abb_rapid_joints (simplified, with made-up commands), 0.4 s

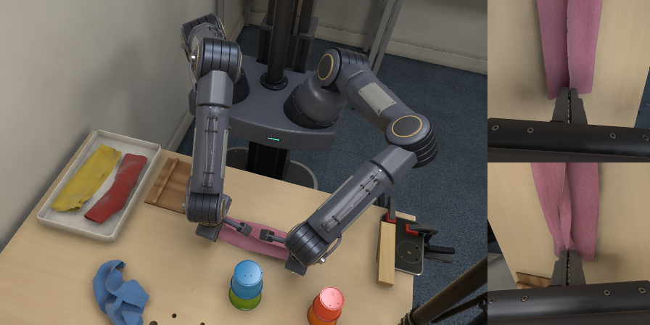R joints -33 75 -29 63 19 78 -75, 480 1 32, -43 0 -90, 90 -6 -43, 2. L joints 26 68 43 71 -54 90 -66, 493 222 29, -43 0 -90, -90 9 42, 2. Torso joints 446. Base. Camera 1049 193 988, -63 -16 -76, -31 95 6
T_ROB_R: MoveAbsJ [-33.3,74.8,-29.3,63.3,18.7,77.8,-74.6], v10, fine, tool0;
T_ROB_R: g_MoveTo 1.8;
T_ROB_L: MoveAbsJ [26.1,67.7,42.8,71.4,-54.5,89.5,-65.9], v10, fine, tool0;
T_ROB_L: g_MoveTo 1.7;
Set_torso [446.1];
Set_base [0.0,0.0,0.0];

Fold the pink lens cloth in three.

T_ROB_R: MoveAbsJ [-32.0,76.2,-28.8,60.5,18.7,80.6,-74.6], v30, fine, tool0;
T_ROB_R: g_MoveTo 2.9;
T_ROB_L: MoveAbsJ [24.9,69.3,42.1,68.3,-54.0,91.6,-66.9], v40, fine, tool0;
T_ROB_L: g_MoveTo 2.8;
Set_base [0.0,0.1,0.0];
